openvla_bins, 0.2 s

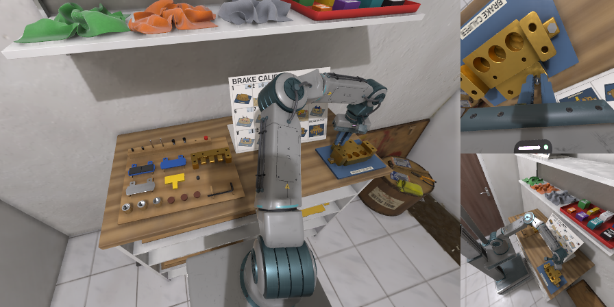R 450 -48 785, 0 66 75, -98 -14 13, 11. Base. Head -15 49. Camera 612, 0 -66 -75

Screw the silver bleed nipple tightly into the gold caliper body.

127 128 127 129 157 160 60 128 128 128 128 128
